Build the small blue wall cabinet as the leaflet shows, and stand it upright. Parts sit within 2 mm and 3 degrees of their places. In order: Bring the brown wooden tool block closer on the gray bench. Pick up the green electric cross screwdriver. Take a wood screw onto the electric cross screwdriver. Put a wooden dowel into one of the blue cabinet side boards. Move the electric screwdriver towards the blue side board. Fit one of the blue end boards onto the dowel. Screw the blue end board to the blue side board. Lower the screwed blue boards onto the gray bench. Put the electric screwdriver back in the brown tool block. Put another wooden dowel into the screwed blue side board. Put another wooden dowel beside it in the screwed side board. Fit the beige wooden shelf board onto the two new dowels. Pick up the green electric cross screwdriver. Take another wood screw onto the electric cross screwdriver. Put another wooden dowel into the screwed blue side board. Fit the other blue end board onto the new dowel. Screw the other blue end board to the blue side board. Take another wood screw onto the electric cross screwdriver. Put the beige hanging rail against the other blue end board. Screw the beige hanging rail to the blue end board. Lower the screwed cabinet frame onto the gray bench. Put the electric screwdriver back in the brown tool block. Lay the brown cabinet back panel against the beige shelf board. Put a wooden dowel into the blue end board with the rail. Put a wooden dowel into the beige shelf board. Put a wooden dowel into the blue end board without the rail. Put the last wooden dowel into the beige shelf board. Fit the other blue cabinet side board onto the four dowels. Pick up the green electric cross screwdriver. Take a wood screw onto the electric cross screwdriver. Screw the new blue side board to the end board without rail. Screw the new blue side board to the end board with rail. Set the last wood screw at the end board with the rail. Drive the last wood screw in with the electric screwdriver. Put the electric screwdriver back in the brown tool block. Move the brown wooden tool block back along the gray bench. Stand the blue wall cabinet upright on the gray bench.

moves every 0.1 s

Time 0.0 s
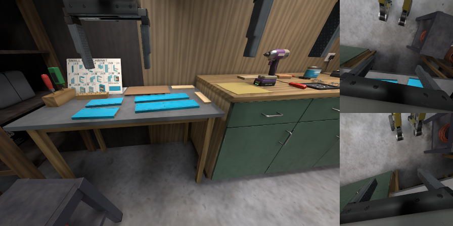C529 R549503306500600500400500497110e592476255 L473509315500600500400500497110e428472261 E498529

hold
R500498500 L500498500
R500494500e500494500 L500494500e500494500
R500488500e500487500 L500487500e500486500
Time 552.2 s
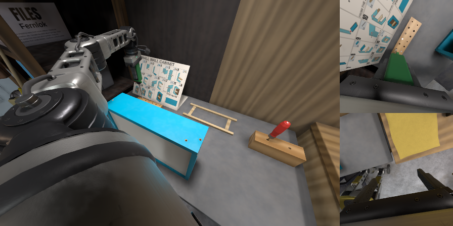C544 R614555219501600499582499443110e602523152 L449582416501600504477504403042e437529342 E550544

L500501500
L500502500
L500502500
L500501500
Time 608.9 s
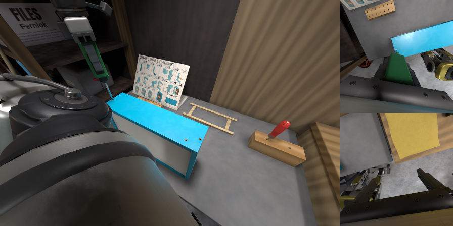C544 R614554219500600500582499443110e602523152 L439539346500600500552500414042e399503288 E550544

L500491500
L500482500
L499474501
L496473504
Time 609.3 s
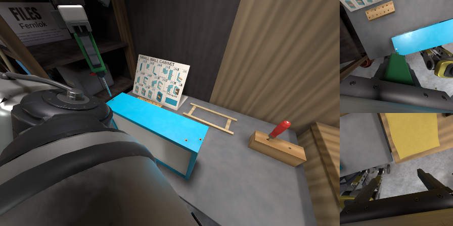C544 R614554219501600499582499443110e602523152 L439533346500600500550500414042e400501290 E550544

L486486515501503500500
L478501528501507500500e504498511
L477512542500516500500e508494518
L481518550500526501500e513492526
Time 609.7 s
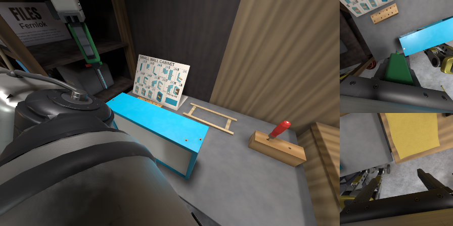C544 R614554219501600500582499443110e602523152 L433530354500600500544500410042e402499295 E550544

L488523554501532501500e516495534
L495526556501534501500e517506541
L503529556501532501500
L508534554501527500500
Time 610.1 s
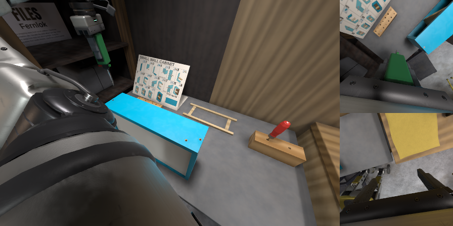C544 R614554219501600500582499443110e602524152 L429542380500600499494499400042e409501312 E550544

L513538550501518500500
L516540544501509500500
L515534532
L512526521
